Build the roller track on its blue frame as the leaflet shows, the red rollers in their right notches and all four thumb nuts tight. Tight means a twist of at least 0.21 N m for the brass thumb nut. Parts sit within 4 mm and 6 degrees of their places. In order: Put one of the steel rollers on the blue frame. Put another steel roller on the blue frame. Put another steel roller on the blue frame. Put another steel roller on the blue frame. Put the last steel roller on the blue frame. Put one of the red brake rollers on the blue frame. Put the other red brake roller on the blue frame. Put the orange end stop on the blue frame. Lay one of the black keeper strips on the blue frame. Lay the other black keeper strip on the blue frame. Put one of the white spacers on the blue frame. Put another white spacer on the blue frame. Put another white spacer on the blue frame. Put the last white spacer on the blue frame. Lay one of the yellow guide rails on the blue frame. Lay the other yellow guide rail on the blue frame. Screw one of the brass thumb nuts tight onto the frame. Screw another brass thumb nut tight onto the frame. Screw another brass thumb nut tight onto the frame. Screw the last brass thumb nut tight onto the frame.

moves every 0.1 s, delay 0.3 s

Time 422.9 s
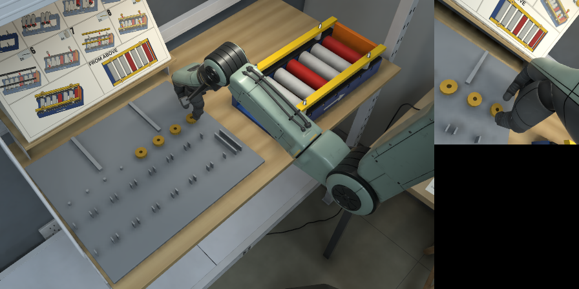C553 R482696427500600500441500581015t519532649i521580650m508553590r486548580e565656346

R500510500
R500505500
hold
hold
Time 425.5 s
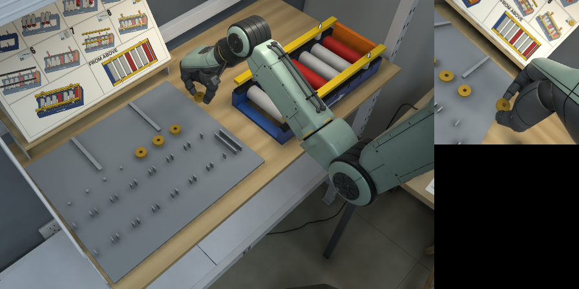C553 R490685431499600500421499561012t520535649i521579650m508554577r486550569e567655351

R529489519500483500500t502509498
R530492519500483499500
R530494519499483499500
R530496519499483500500
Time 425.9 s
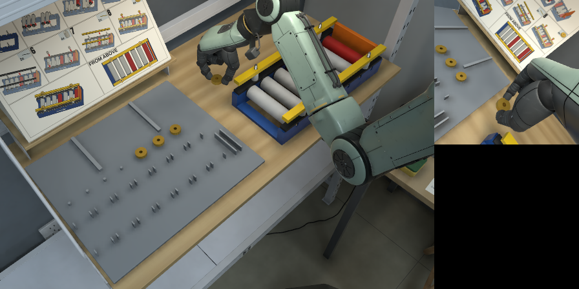C553 R502677438499600500408499539011t519536648i520579650m508554576r486551568e568653361

R530498519500484500500
R528500517500485500500
R523503514499487499500
R515504510499492499500
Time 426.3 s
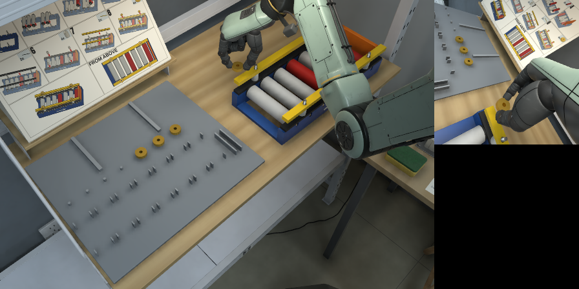C553 R515675447499600500401499513012t520536649i520579650m508554576r486552567e571648372

R506502504500497500500
Rt501509498i501492498
Rt501505499i501495499
R500499500500500499500t501504499i501496499m500500502r500499502
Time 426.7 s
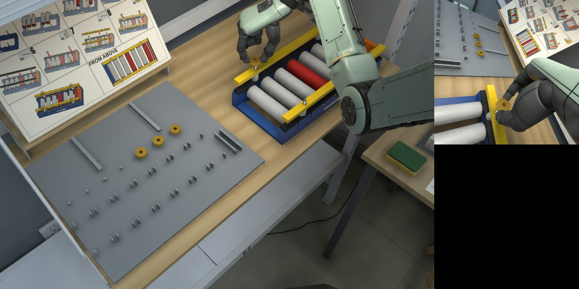C553 R525676453499600499400499494012t520536649i520579650m508554576r486552567e574643380

Rm500499503r500499503
Ri500495499m500499504r500499503
R500503500
R501507501
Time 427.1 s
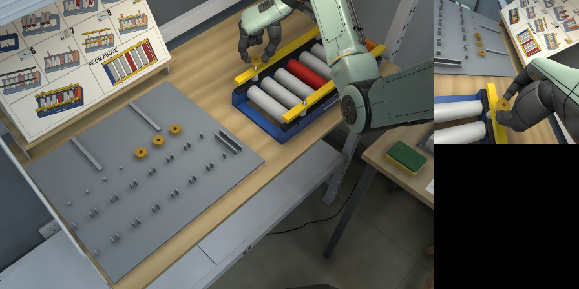C553 R525676453500600499400500494012t520535649i521579650m508554576r486551568e574643381

R501509501
R501509501
R500507500
R500503500
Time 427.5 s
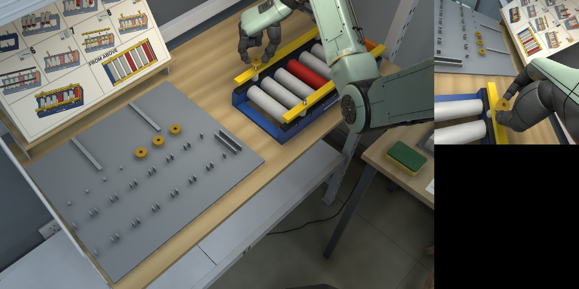C553 R525677453500600499400500494012t520535649i520579650m508553580r486550571e574643381

hold
hold
R503500499t500502500i500497500
R506500500501500500500t500499500i500499500
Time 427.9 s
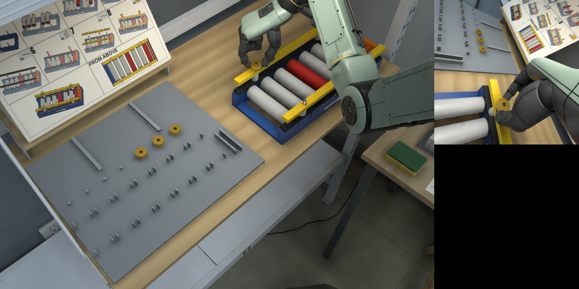C553 R525680454500600499400500494012t520535649i520579650m508553580r486550571e574644380

R509501505i500500499
R512501511t500498500i500499499
R513500513t500498500
R512500511t500498500i501495499
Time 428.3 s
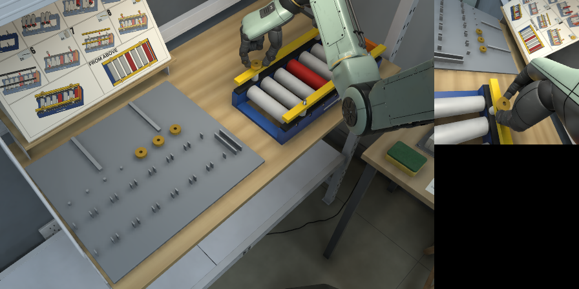C553 R526680454500600500400500494014t520536649i520583651m508553580r486550571e575644380

R512500505t500496500i500496499
R511500500
R510500495i500496499
R509500491i501495499
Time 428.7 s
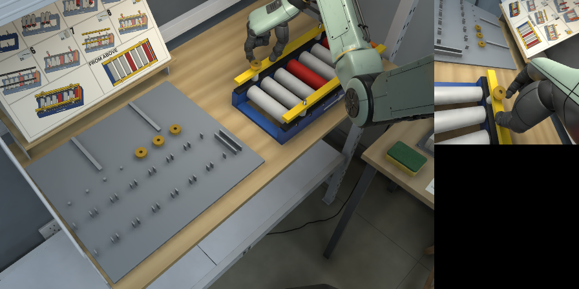C553 R531680459500600500400500494018t520533649i519587650m508553580r486550571e576642383

R506500486
R503500482
R499501481
R495502483i499505501
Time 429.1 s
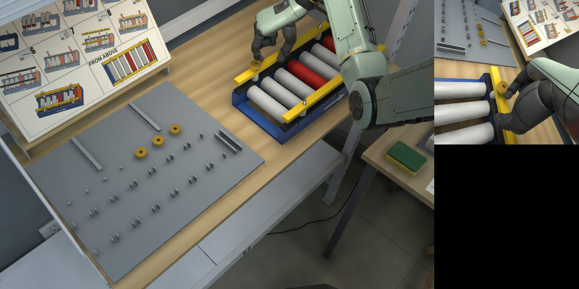C553 R535680458500600501400500495018t520530649i520582649m508553580r486550571e578643382

R491502487i499507502
R489502491i498509502
R488501496i498510502
R488501501i498510501
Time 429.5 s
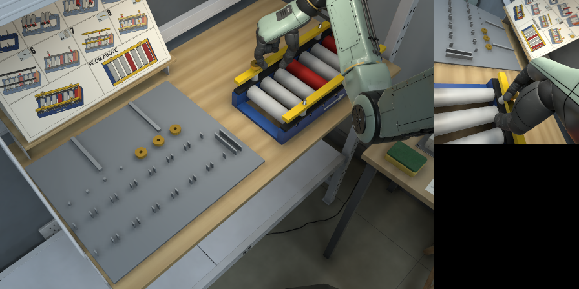C553 R535680450499600500400500494016t520530649i521578648m508553580r486550571e579646377

R489500506i498509501
R491500511
R495500515i499505500
R498500516i499500500
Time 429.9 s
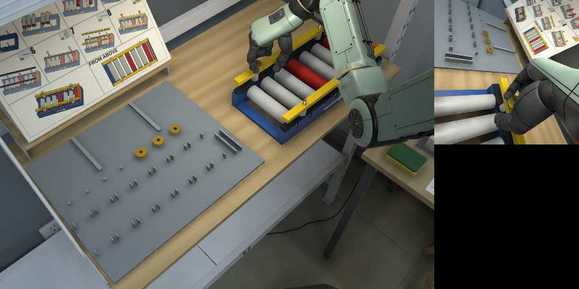C553 R531680449500600500400500494020t520530649i520585650m508553580r486550571e577647375

R502499516i500497500
R505500514i500495500
R507500510i500494499
R509500507i501493499
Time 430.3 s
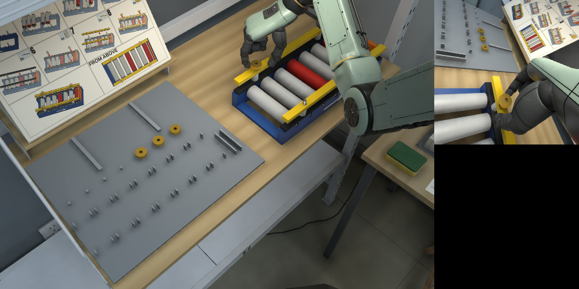C553 R528680454500600500400500494023t520530649i519592651m508553580r486550571e575644379

R510499503i501494499
R510499498i500494499
R510500493i501494499
R508500488i501493499
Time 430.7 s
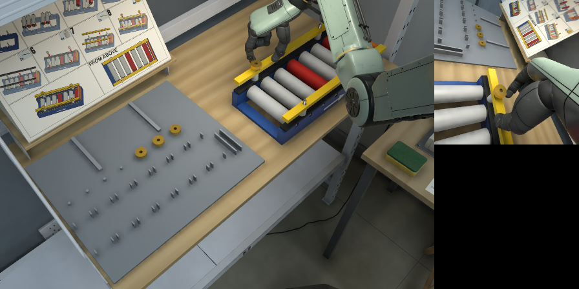C553 R532680459500600500400500494022t520530649i519588650m508553580r486550571e576642383

R504500484
R500501482
R496501482i499503501
R493502484i499506501
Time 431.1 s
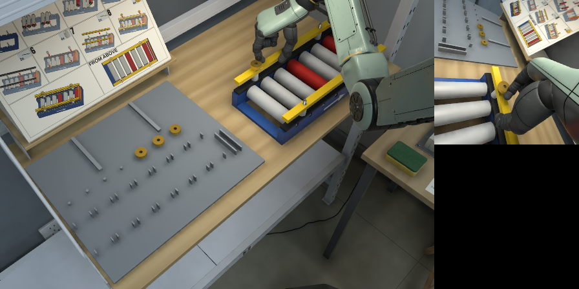C553 R536680457500600500400500495018t520530649i520580649m508553580r486550571e578643381

R490502489i498508502
R489502493i498509502
R489501499i498510502
R488500504i498510501
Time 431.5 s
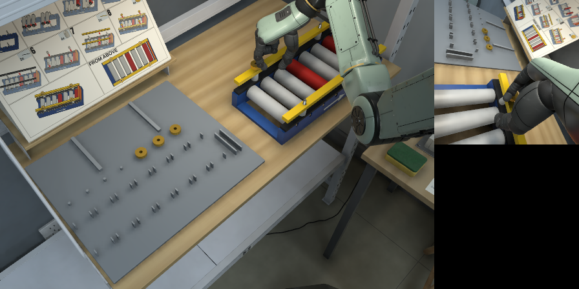C553 R535680450500600500400500494016t520530649i521577649m508553580r486550571e578647376

R489500508i498510500
R492500513i498509500
R496500516
R499500517i499499500
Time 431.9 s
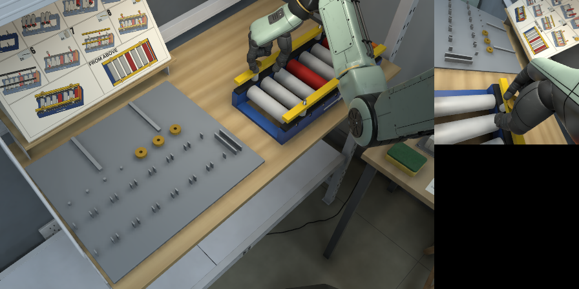C553 R530680449500600500400500493019t520530649i520584650m508553580r486550571e577647375

R503499515i499496500
R506499512i500495500
R508500509i500494500
R510500505i500493499
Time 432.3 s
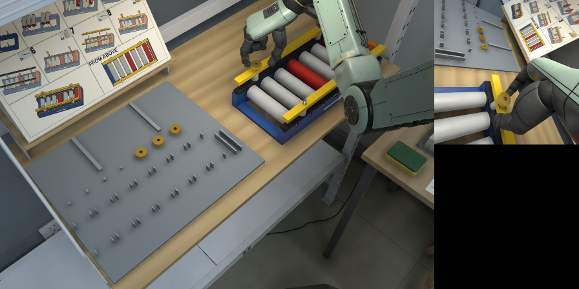C553 R529681455500600500400500494023t520530649i519592650m508553580r486550571e575644380

R510500500i500494499
R510500496i500493499
R508500491
R506500486i500494499
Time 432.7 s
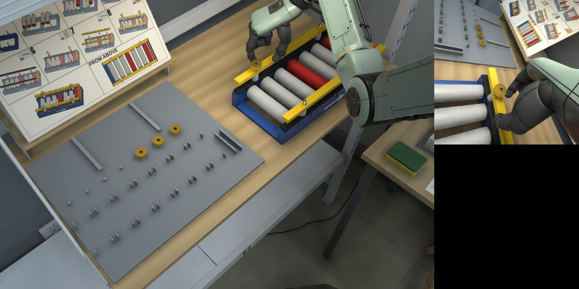C553 R532680459500600500400500494022t520530649i519588650m508553580r486550571e577642383

R503500482
R498501481i499501500
R494502483i499505501
R491502487i498507501
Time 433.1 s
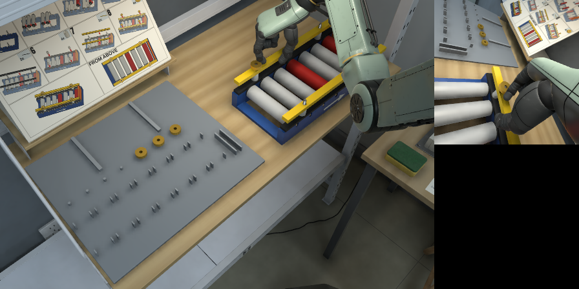C553 R536680456499600500400500495017t520530649i520579649m508553580r486550571e578644381

R490502491i498509502
R489501496i498510502
R488501501i498511502
R488501506i498510501
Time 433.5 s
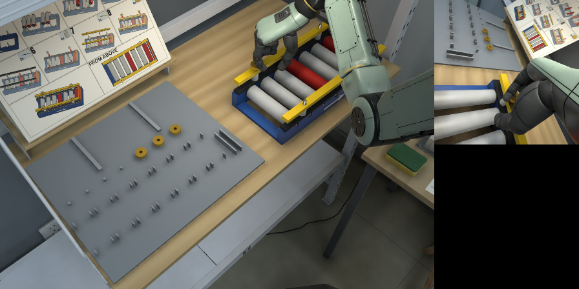C553 R534680449500600500400500494016t520530649i521577649m508553580r486550571e578647375

R490500510i498509501
R493499515
R498500517
R502500516i499498499
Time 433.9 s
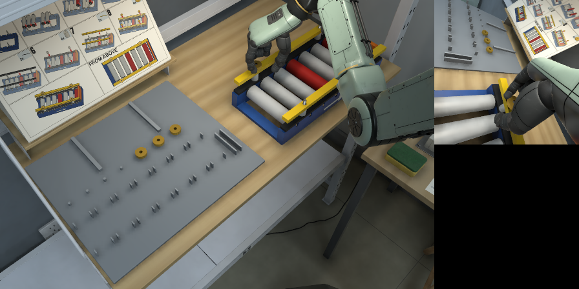C553 R530681449500600500400500493021t520530649i520587651m508553580r486550571e577647376

R505500513i500495499
R507499511i500494499
R509499507i500493499
R510500503i500493499
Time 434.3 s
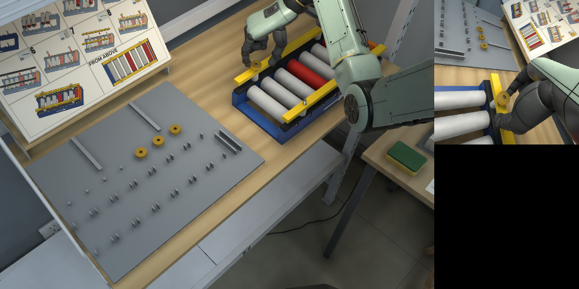C553 R529681456500600499400500494024t520530649i519592651m508553580r486550571e575643381

R510500498
R509500493i500493499
R507500488
R505500484i500495499
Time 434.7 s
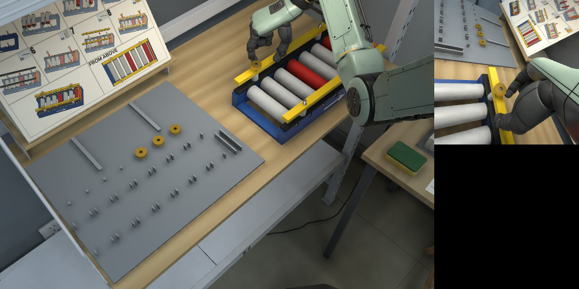C553 R533681459500600500400500494021t520530649i519588650m508553580r486550571e577642383

R500500482i499499500
R496501482i499503501
R493502485i498506501
R490502489i498508501
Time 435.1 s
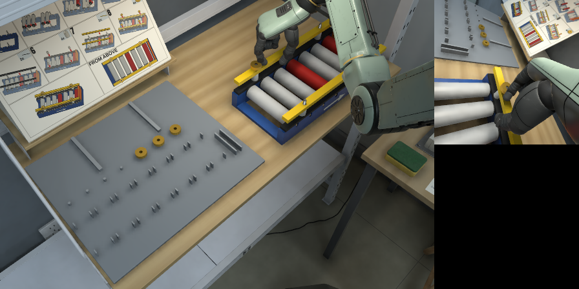C553 R536680455499600500400499495017t520530649i521578649m508553580r486550571e578644380

R489501493i498509501
R488500498i497511502
R488500503i497511502
R489500508i497511501
